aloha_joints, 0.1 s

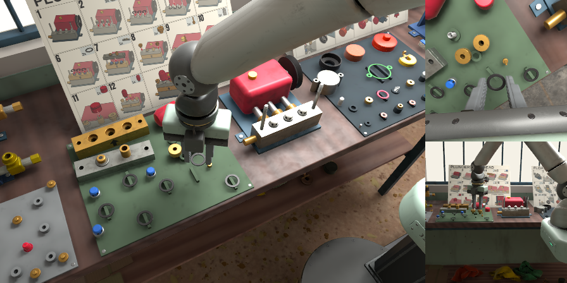R joints 28 36 -17 102 14 43 -108, 435 -339 65, 0 -1 -100, -83 55 0, 30. Torso joints 531. Camera 587 5 621, -28 -53 -80, -89 45 1
[0.485, 0.625, -0.294, 1.789, 0.245, 0.758, -1.888, 0.27, 0.531]

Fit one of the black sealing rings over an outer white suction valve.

[0.478, 0.522, -0.354, 1.850, 0.237, 0.815, -1.797, 0.25, 0.530]
